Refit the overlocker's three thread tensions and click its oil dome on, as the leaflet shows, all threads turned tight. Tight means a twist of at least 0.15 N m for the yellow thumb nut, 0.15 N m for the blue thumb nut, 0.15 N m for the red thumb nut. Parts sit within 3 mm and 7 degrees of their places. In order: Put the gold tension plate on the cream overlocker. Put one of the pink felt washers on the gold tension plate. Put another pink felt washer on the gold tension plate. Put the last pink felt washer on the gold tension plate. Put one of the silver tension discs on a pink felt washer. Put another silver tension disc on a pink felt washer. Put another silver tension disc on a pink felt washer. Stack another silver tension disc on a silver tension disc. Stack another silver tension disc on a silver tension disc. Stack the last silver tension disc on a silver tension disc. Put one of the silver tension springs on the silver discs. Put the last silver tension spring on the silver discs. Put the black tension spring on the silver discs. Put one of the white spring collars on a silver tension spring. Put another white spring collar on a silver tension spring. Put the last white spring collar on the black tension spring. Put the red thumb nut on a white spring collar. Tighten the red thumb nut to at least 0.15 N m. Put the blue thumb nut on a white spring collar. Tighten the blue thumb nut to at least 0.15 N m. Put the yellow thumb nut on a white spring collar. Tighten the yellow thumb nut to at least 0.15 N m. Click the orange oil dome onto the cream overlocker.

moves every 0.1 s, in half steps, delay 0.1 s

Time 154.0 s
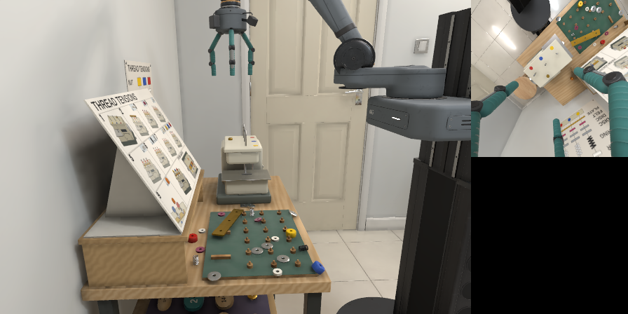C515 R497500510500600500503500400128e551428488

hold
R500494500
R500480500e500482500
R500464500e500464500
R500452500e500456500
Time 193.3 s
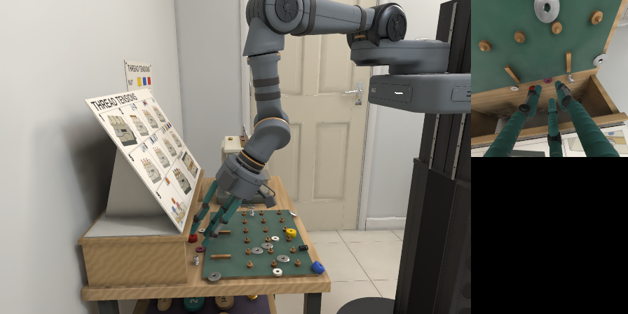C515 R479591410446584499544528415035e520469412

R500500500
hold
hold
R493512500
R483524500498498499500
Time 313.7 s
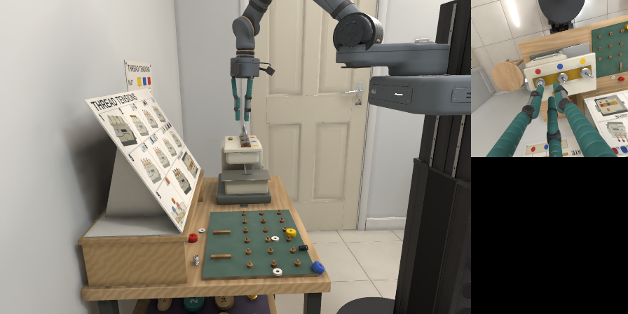C515 R505536513493600497549500413026e545421490

R492504386493518510500
R494504387494518508500e508486424
R495504386496516509500
R495504386499512509500
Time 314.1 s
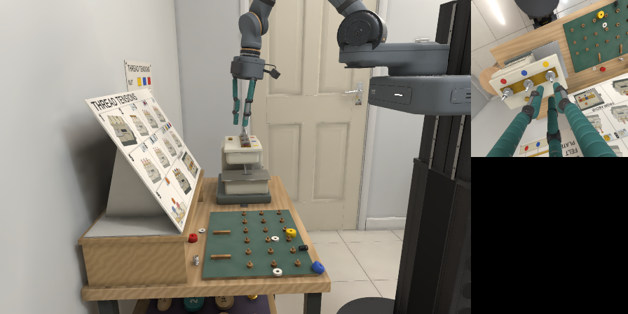C515 R504537488485599495537501407026e547417474

R494506387500510507500
R491512392502510508500
R489522391503508507500
R490530394504504505500
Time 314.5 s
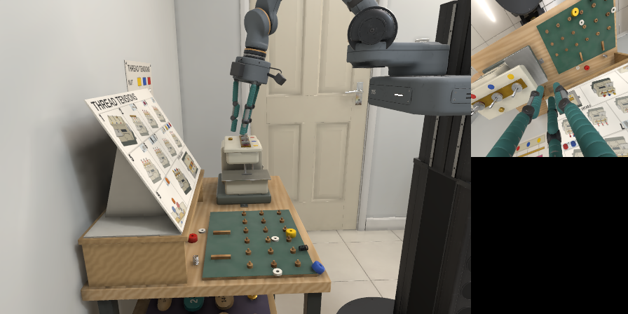C515 R502540464479598498529504405026e546416457

R487538397504502505500
R483544399506502506500
R481548403507502507500e459534422
R481548403509500508500
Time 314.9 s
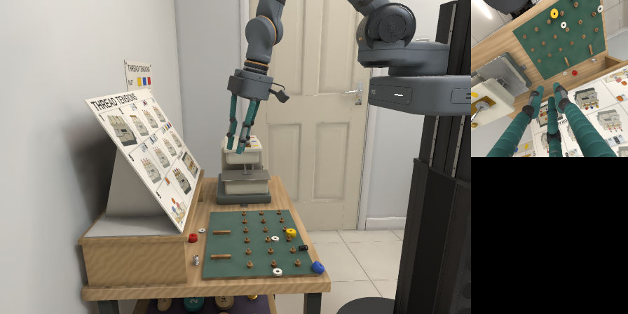C515 R499550442475597503527510404026e539423440

R478548403509500511500
R478548401511498512500
R479548399510496517500
R480548402510496521500
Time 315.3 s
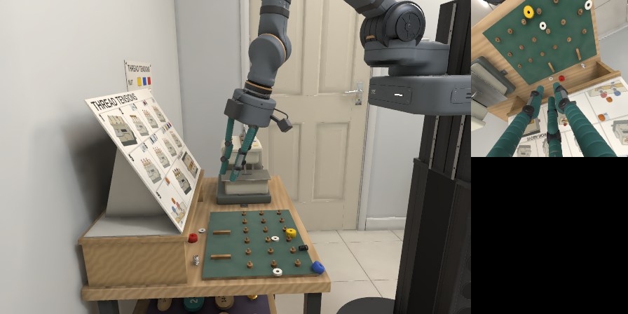C515 R495561421467594510527520406026e534434419

R478548403509494523500
R480546404508494524500
R479548413504496527500
R476554428501498527500
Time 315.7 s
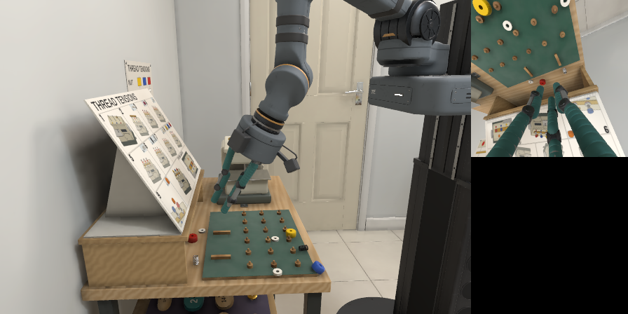C515 R491572402451586514525530408026e537449397

R470558451501500527500
R465562474500504529500
R462556491497506522500
R464546503
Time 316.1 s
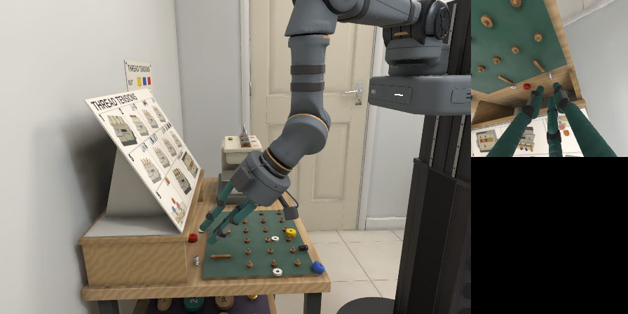C515 R485585395436575516517534407026e538470388

R471530507498500503500
R481518507
R489510502
hold
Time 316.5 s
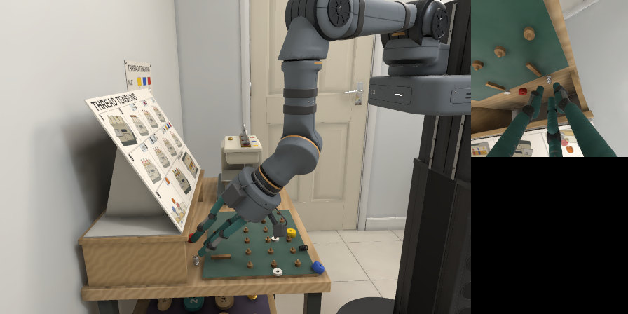C515 R480589396435574516516533407026e536475389

R497502501
hold
hold
hold
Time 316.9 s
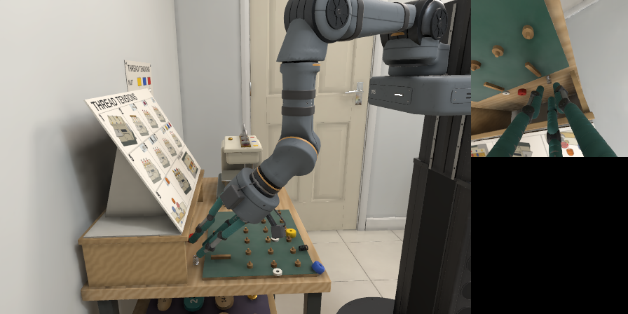C515 R480590396435574515516533407026e535476390

R493504503499500497500
R486510503499500494500
R485512504497500493500
R489510502499500494500
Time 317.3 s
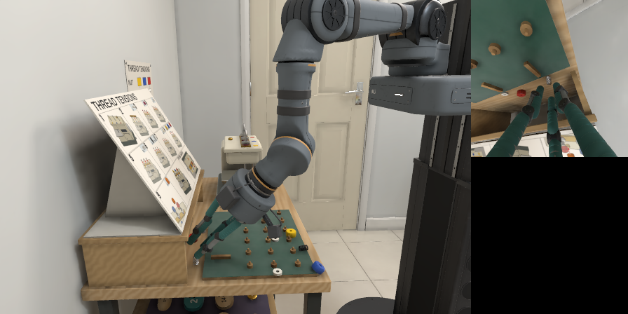C515 R478591396438577515517532407026e534476392

R494506501
hold
R500502500498500499500
hold
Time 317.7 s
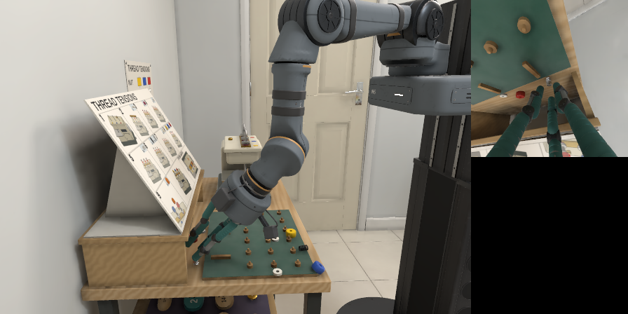C515 R477592396439578515517531407026e533477392

hold
hold
hold
R492508502
R483518503500498500500
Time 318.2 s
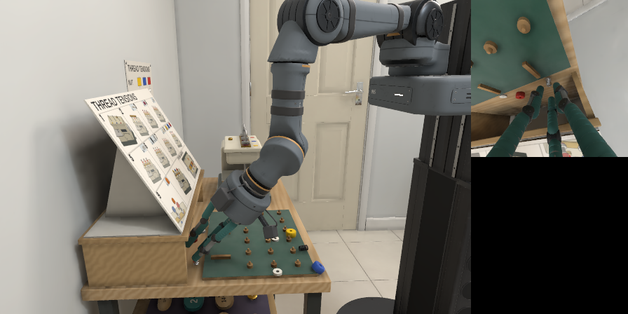C515 R477593396439578514517531407026e533477393

R481522504
R484518502
R493514500
R498512499
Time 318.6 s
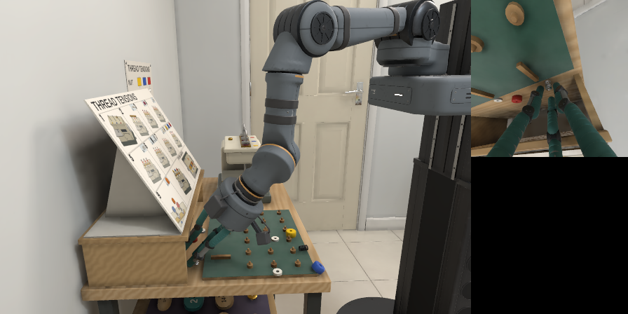C515 R473597397439578514518531407026e531482395

R500508500
R500506500499500497500
hold
R500506500500500500490
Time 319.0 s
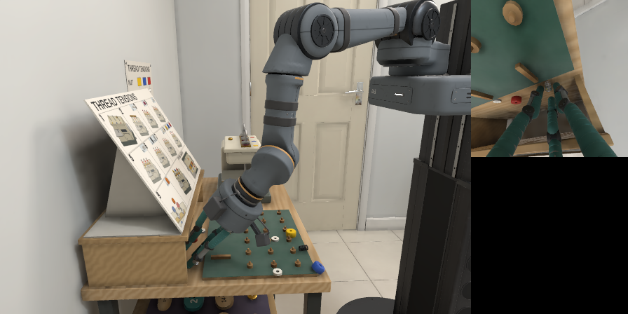C515 R473597397439578514518531407026e531482395

R500506500500500500490
R500506500500500500490
R499506502500500500488
hold
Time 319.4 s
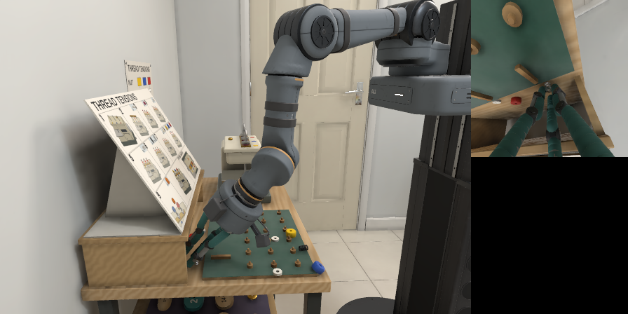C515 R473598397439578514518531407015e531483395

hold
R500502500498500499493
hold
hold
